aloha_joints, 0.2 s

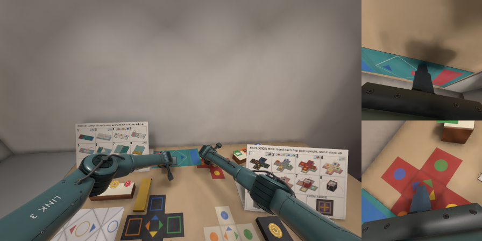R joints 53 12 -62 42 15 -67 85, 646 -251 816, 41 -42 -81, -72 -70 0, 0. L joints 72 -1 -122 42 -119 36 -105, 650 38 816, 57 -2 -82, 0 100 -2, 0. Torso joints 480. Base. Camera 116 -6 1433, 87 -6 -50, -6 -100 0
[1.260, -0.025, -2.135, 0.729, -2.084, 0.627, -1.835, 0.00, 0.917, 0.207, -1.086, 0.731, 0.260, -1.170, 1.477, 0.00, 0.480, 0.000, 0.000, 0.000]

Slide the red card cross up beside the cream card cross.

[1.235, -0.040, -2.131, 0.684, -2.056, 0.615, -1.877, 0.00, 0.913, 0.171, -1.088, 0.725, 0.243, -1.220, 1.533, 0.00, 0.479, 0.000, 0.000, 0.000]
